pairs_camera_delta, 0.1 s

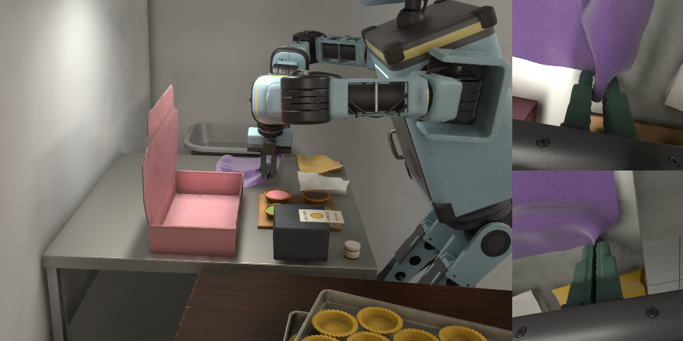R 71 -71 1709, -5 93 35, 4 -35 94, 2. L 31 7 1517, -4 86 50, 100 5 -1, 12. Base. Camera 580, 3 -94 -35

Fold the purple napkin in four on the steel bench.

R: position x=+8 y=+9 z=+3 rotation rx=+0.2 ry=-0.2 rz=-0.9 grip=-2 | L: position x=+8 y=+6 z=+2 rotation rx=+0.2 ry=+0.3 rz=-0.7 grip=-6
